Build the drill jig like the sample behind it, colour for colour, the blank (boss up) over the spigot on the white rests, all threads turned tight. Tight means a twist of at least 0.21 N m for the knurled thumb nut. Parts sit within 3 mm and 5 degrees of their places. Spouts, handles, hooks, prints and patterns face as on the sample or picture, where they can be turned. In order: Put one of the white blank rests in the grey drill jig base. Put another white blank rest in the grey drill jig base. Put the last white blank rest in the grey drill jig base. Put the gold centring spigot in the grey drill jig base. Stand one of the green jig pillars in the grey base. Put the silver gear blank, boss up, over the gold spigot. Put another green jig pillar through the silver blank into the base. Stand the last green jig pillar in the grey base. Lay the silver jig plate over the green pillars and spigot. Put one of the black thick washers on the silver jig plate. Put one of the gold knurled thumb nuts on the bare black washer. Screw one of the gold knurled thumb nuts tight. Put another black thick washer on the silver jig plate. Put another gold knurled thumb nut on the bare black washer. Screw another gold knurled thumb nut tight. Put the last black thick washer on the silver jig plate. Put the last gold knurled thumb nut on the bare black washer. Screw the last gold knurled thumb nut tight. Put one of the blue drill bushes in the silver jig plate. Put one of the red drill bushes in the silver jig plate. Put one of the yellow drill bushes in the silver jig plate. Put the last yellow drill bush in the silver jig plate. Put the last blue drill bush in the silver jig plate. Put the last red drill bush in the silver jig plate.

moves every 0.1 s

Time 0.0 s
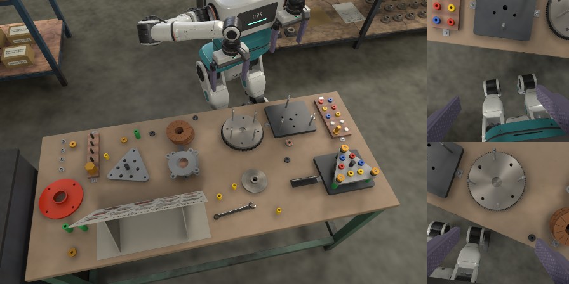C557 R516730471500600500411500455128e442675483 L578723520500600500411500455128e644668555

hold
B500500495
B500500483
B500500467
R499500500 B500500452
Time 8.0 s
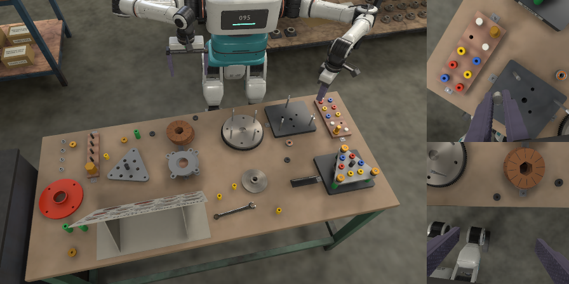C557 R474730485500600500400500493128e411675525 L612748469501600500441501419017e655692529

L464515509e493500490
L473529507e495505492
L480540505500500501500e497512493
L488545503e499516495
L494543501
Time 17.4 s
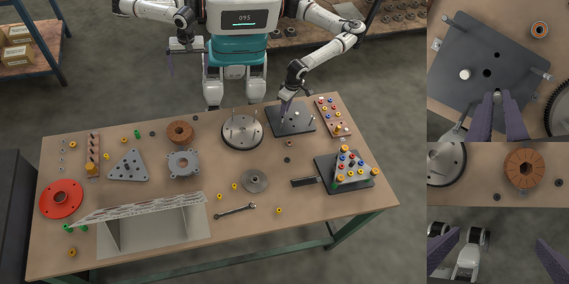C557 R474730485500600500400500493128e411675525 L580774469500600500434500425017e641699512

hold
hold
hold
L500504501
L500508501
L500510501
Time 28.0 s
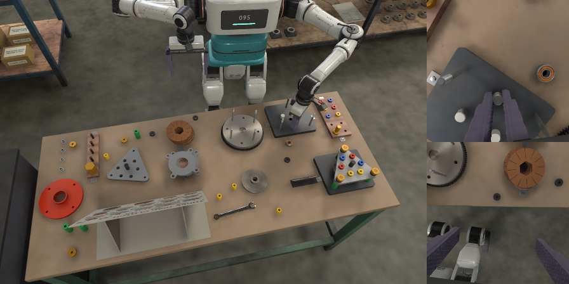C557 R474730486500600500400500493128e411676525 L592782456500600500441500419017e641704512

L500500500501500500509
hold
hold
L500498500
L500491500
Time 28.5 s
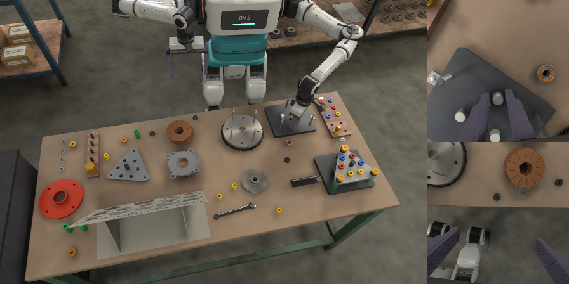C557 R474730485500600500400500493128e411676525 L592781456500600500441501419027e641704512

L501481500
L502467500
L504456499
L512453497e504477507
L521458496500500500505
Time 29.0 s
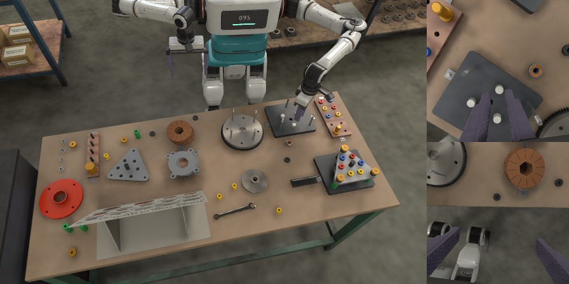C557 R474730485500600500400500493128e411675525 L595763455500600500441500419026e642696514

L533472494
L541486492
L548495490
L552499490
L554502490
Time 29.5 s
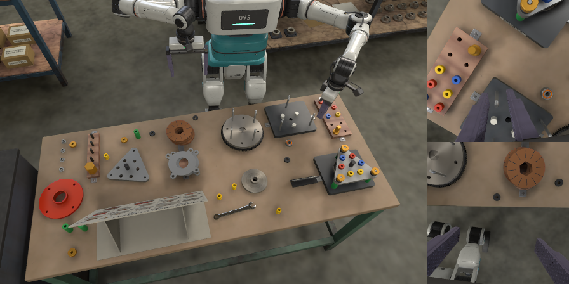C557 R474730485500600500400500493128e411675525 L618754451500600500441500419031e648694519

L552505490
L542513491
L531520494
L518522496
L507519498
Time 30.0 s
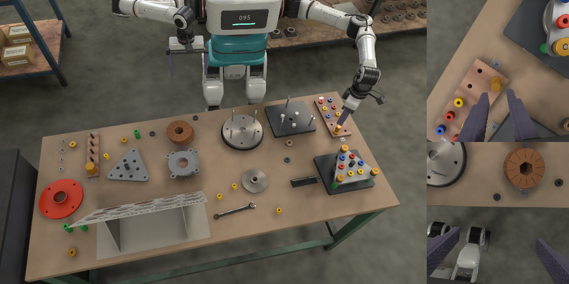C557 R474730485500600500400500493128e411675525 L638762447500600500441500419031e650698521

L501511499
L499503500
hold
hold
L501508500
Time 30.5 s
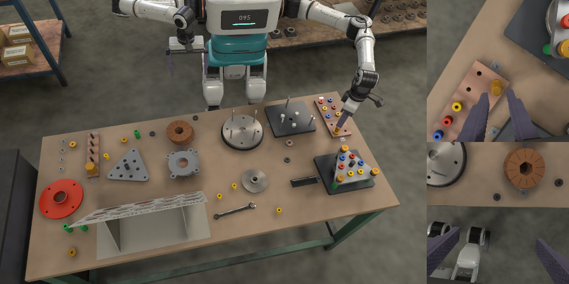C557 R474730485500600500400500493128e411675525 L638765447500600500441500419031e650699521

L502516501
L502520501
L501520500
L500518500
L500515500
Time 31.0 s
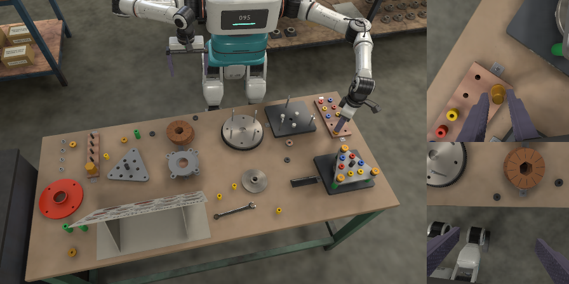C557 R474730485500600500400500493128e411675525 L639775447500600500441500419031e651703521

L500509500
hold
hold
L500499500500500500470
hold
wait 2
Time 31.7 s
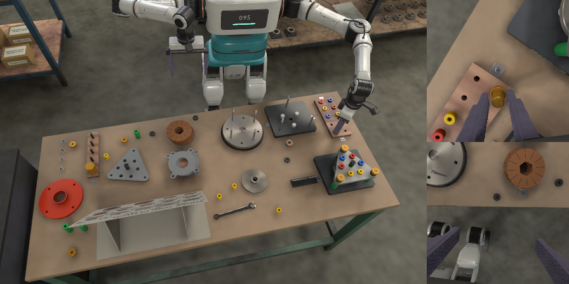C557 R474730485500600500400500493128e411675525 L639777447500600500441500419023e651704521

hold
hold
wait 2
L500493500e500493501
L500483500
L500469500
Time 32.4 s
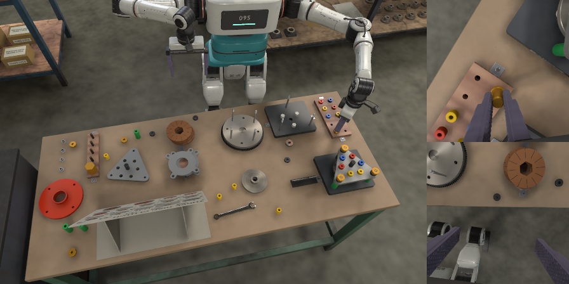C557 R474730485500600500400500493128e411676525 L639773447500600500441500419019e651702521

L499458500
L496451501
L492450503
L485454505
L478462508
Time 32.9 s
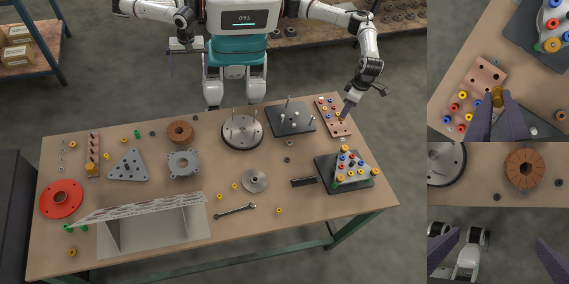C557 R474730485500600500400500493128e411676525 L635749449500600500441500419019e649693521

L470476512
L463489515
L458496517
L454498518e498494500
L452500518
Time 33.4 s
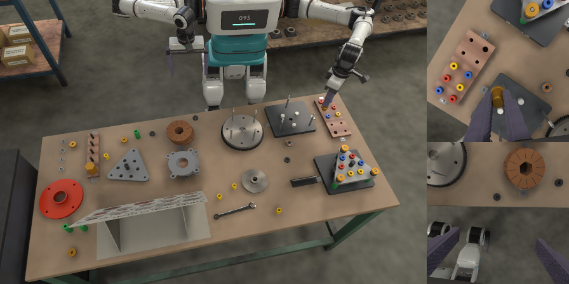C557 R474730485500600500400500493128e411675525 L615742456501600500441500419019e649689522

L453501518
L459507516
L465514513
L473528510
L481540507
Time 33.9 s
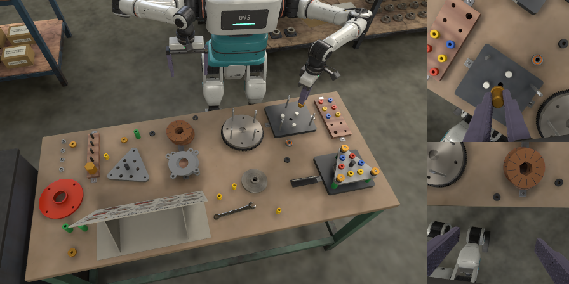C557 R474730485500600500400500493128e411675525 L594749464501600500441500419019e645690518

L489545505
L494543503e501513498
L497533501e501510499
L499520500
L500509500
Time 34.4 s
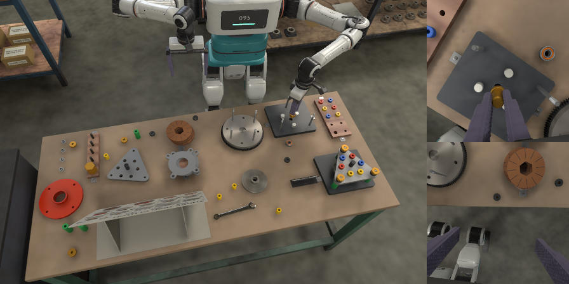C557 R474730485500600500400500493128e411676525 L590769465500600500441500419019e645697516

hold
hold
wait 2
L500504501
L500508501
L500510500
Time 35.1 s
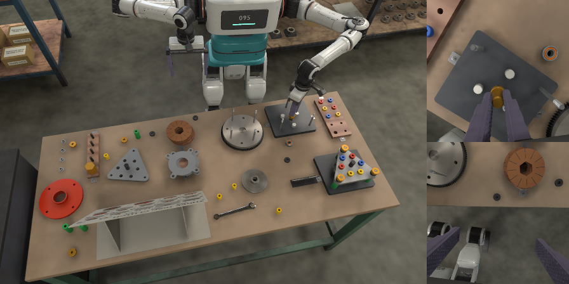C557 R474730485500600500400500493128e411676525 L590771466500600500441500419019e645698516

L500509500
L500509500
L500510500
L500512500
L500513500
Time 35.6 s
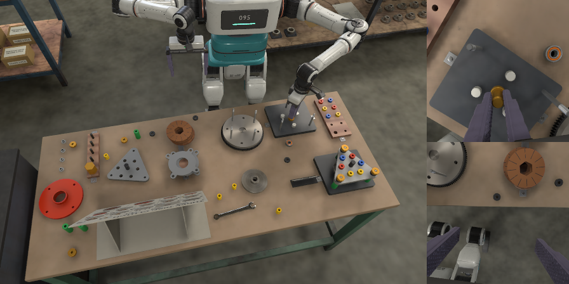C557 R474730485500600500400500493128e411675525 L590776465500600500441500419019e645700516

L500510500
hold
hold
L500504501
L500501501500500500510
L500500500500500500509
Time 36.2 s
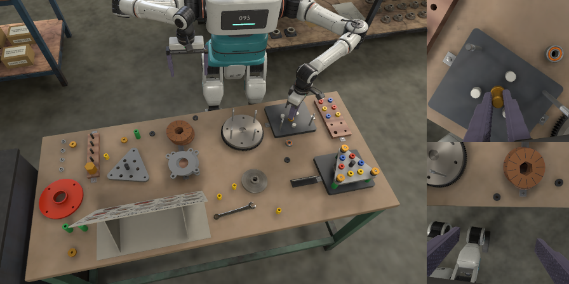C557 R474730485500600500400500493128e411676525 L590776465500600500441500419019e645701516

hold
hold
R499500499500500500460 L500499500
R494502496500502500460 L500493500
R488505492500505500460 L500484500
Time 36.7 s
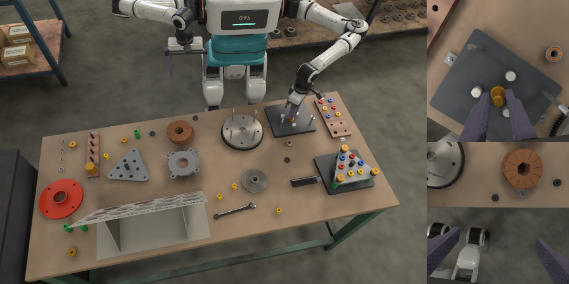C557 R472730484500600500400500496125e411676525 L590774465500600500441500419028e645700516

R478509485500509500500 L500470500
R469511478500513500460 L500460500
R463513474500515500460 L500456500
R461514473500516500460e493509505 L500458500e497480502
R461515473500516501479 L500467500
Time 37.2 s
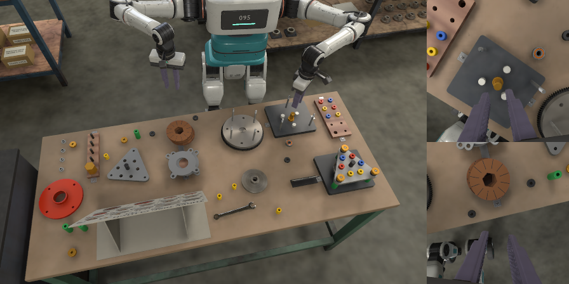C557 R454737471501600501402501522032e407682528 L590753465500600500441500419028e645692517

R461514472499516501500 L500479500
R461515472499516500500 L500491500
R461514472500516500500
R461514472500516501500
R462514472499516501500
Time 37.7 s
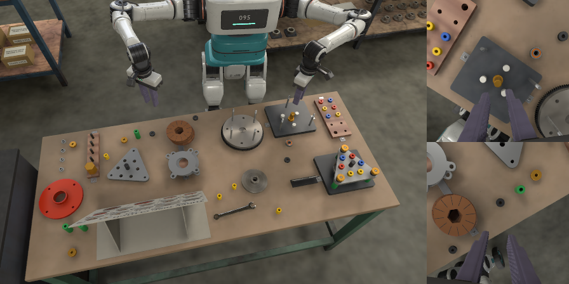C557 R433745456501600501413500550032e406686526 L590749466500600500441500419028e644689517

R462514473499516501500e506501490
R464515474499516501500e508500487
R469520477499517501500
R475527480499517501500
R483534486499516501500
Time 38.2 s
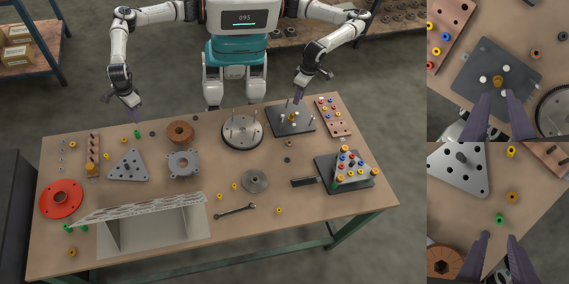C557 R416757444500600501433500574032e410689519 L590749466500600500441500419028e644689517

R490536491499514500500
R495529496499510500500
R499519498499507500500
R500509499
hold
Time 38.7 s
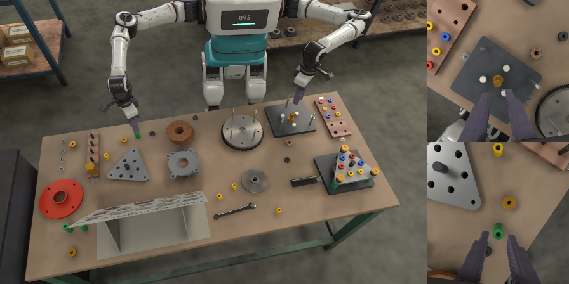C557 R414768442500600500444500583032e411693517 L590749466500600500441500419028e644689517

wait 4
R501500500
hold
hold
hold
R500507500
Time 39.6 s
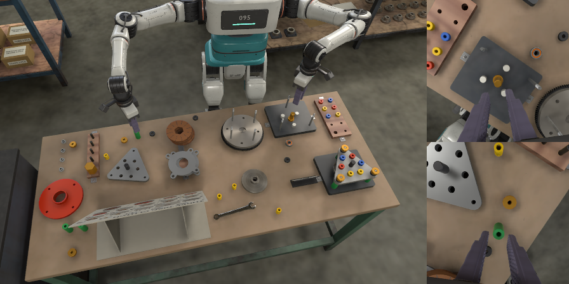C557 R414768442500600500444500583032e410693517 L590749466500600500441500419028e644689517

R499515500
R499519501
R499518501
R500517500
R500514500
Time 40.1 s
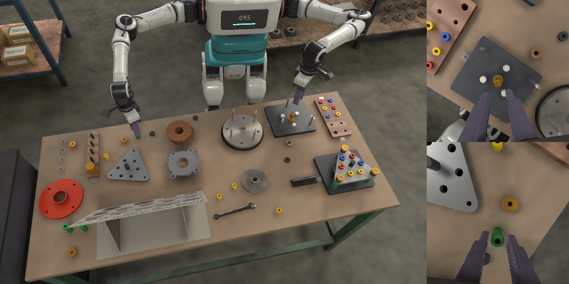C557 R414777442500600500444500583032e410697516 L590749466500600500441500419028e644689517

R501508500
hold
hold
R500500500500500500468
hold
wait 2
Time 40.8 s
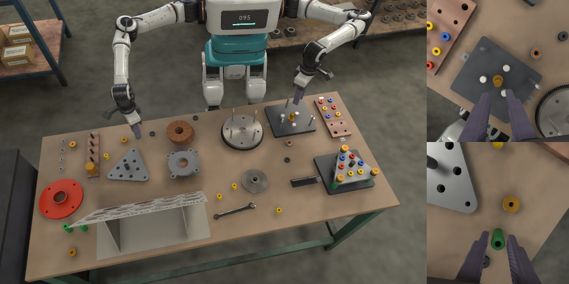C557 R414779442500600500444500583029e410698516 L590749466500600500441500419028e644689517

hold
hold
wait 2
R500492500e501493500
R500481500
R500466499
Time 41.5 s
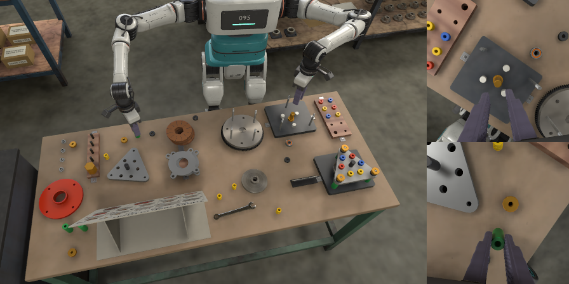C557 R414775442500600500444501583021e410695517 L590749466500600500441500419028e644689517

R500456500
R503449500
R507448500
R514451499501500501500
R522459498
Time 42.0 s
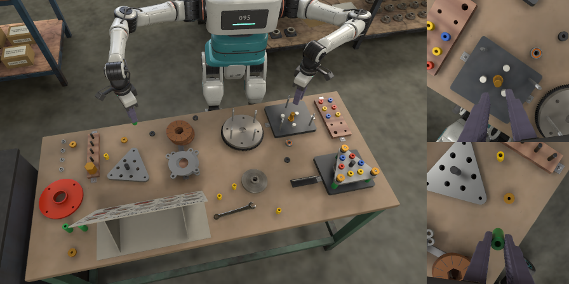C557 R417749442500600500444500583021e412687517 L590749466500600500441500419028e644689517

R533473497
R542487496e511488493
R548496496e512490492
R551499496e514492489
R552501496e516494487
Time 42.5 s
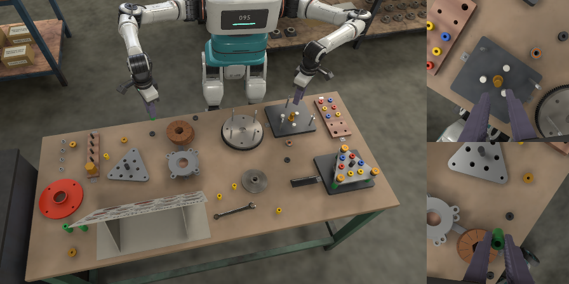C557 R440741441499600500444499583021e419681512 L590749466500600500441500419028e644689517

R548501496e517495487
R536500497
R523499498
R511500499
hold
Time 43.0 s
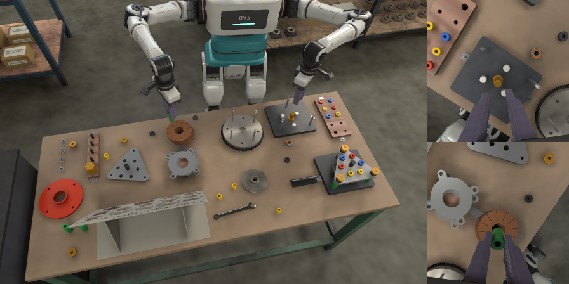C557 R457741439499600500444499583021e426679507 L590749466500600500441500419028e644689517

hold
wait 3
R499500500
hold
hold
hold
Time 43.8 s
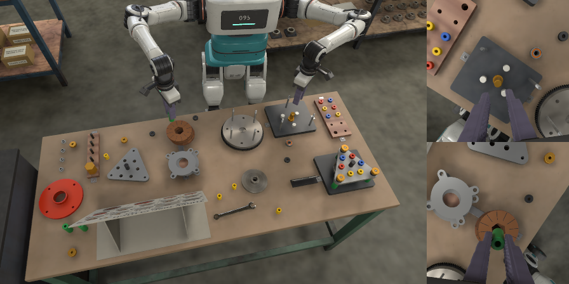C557 R457742439500600500444500583021e426679507 L590749466500600500441500419028e644689517

B500500503
B500500511
B500500522
L501500500 B500500533
R502499500 B500500544
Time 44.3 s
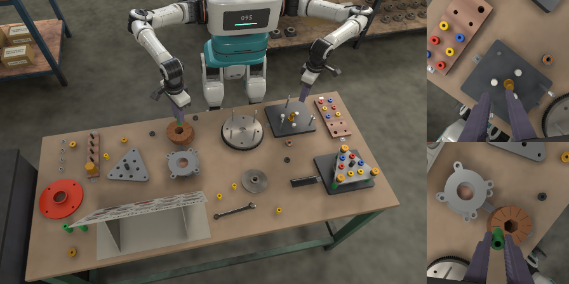C557 R468742434500600500438500578021e430679501 L599749471500600500447500415028e648689524

L501500501 B500500553
B500500561
R501500500 B500500568
L501500500 B500500573
B500500576
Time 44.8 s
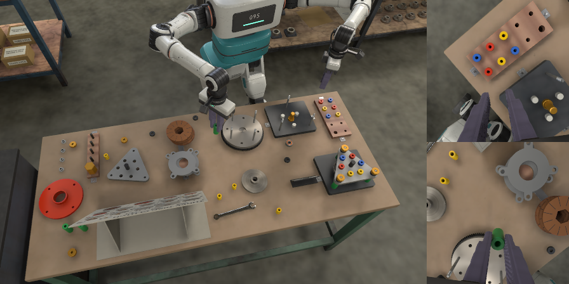C557 R507742423500600500420499561021e452679479 L625749491500600500470500404028e658690554

B500500578
B500500578
B500500575
B500500571
B500500565
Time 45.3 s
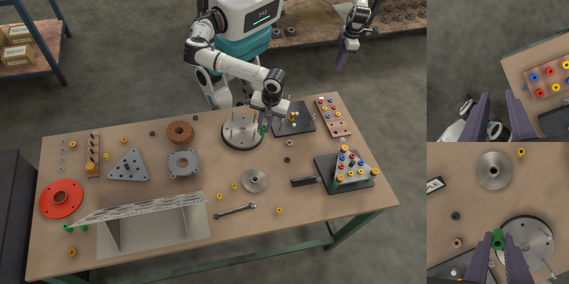C557 R552742423499600500407499536021e485679461 L646749521500600500499500400028e660690592

L499500500 B500500559
B500500550
R499500499500500499500 B500500541
B500500530
L500500499 B500500519
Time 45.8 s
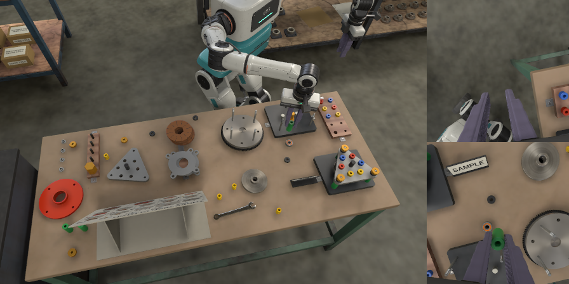C557 R577742428500600500402500520021e506679454 L654749541500600500515500401028e656690614

R499500500
L499500499
hold
hold
hold
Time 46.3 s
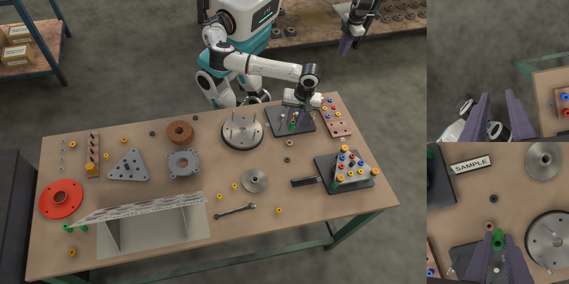C557 R578742428500600500402500520021e507679454 L654749541500600500515500401028e656690615

R505500505
R512501510
R522502519
R530503526
R535503530
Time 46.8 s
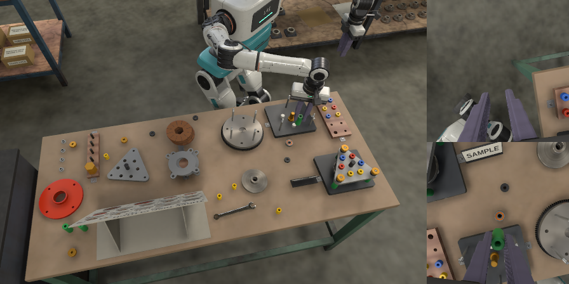C557 R588743438500600500402500520021e514678455 L654749541500600500515500401028e656690615

R538502531
R538503532e532496511
R537504532e532496513
R533507528
R527511523
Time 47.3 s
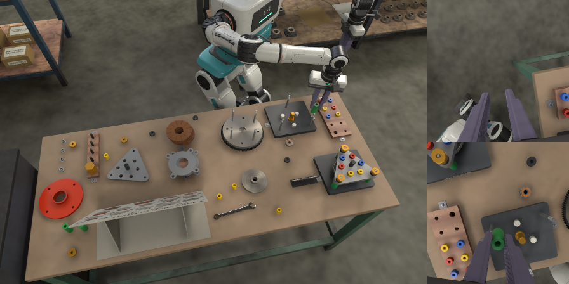C557 R607746454500600500402500520021e532677462 L654749541500600500515500401028e656690615

R517514514
R507512505
R501508501
hold
hold
hold
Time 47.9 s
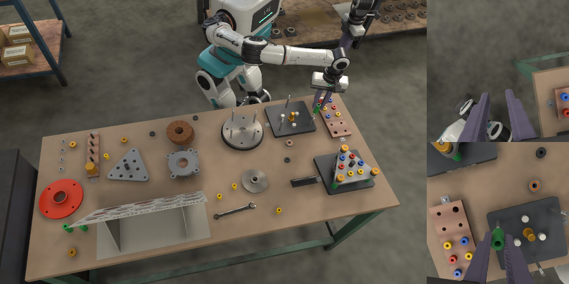C557 R610750457500600500402500520021e535680463 L654749541500600500515500401028e656690615

hold
hold
R500499499
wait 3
R500505501
R500509501
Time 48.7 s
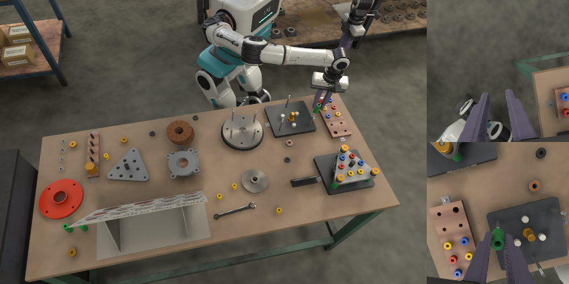C557 R611750457500600500402500520021e535680462 L654749541500600500515500401028e656690615

R499511500
R500509500
R500505500
hold
hold
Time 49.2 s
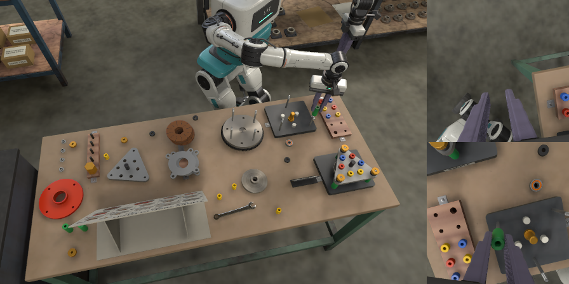C557 R610754457500600500402500520021e535682462 L654749541500600500515500401028e656690615

R500506500
R500513500
R500519500
R500522500
R499524500
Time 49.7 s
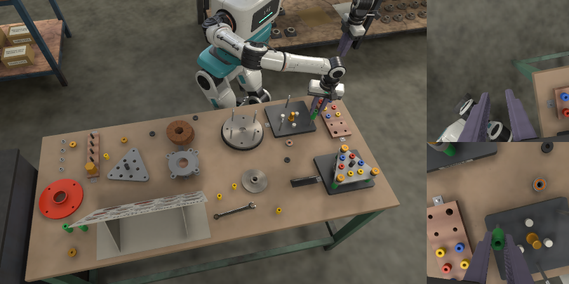C557 R610762457500600500402500520021e536685461 L654749541500600500515500401028e656690615

R500523500
R500523500
R500522500
R500517500
R500510500
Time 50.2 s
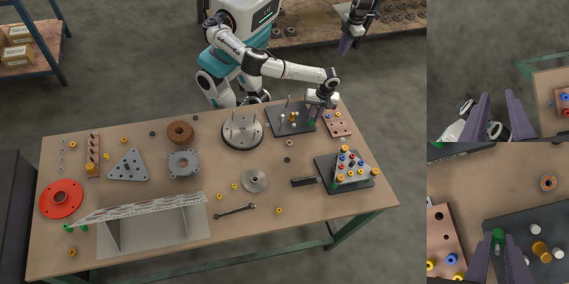C557 R610773457500600500402500520021e537690460 L654749541500600500515500401028e656690615

R500505500
hold
hold
R500501500500500500510
R500501500500500500508
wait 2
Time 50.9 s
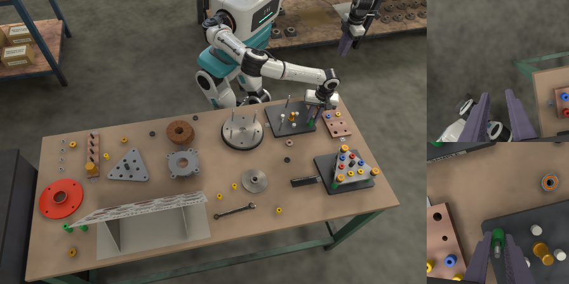C557 R610775457500600500402500520029e537691460 L654749541500600500515500401028e656690615

hold
hold
R500495500e501493502
R500487500e500490502
R500474500
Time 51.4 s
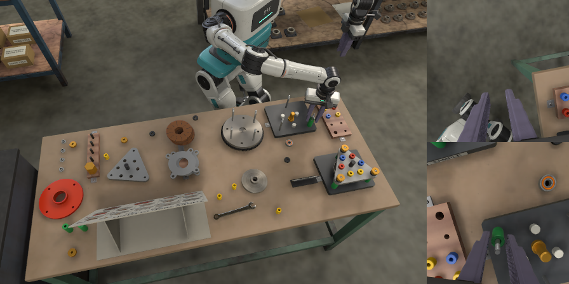C557 R610771457500600500402500520029e537689460 L654749541500600500515500401028e656689615

R500461500
R497457497500501500500
R491463491
R482475481500502500518
R471486471
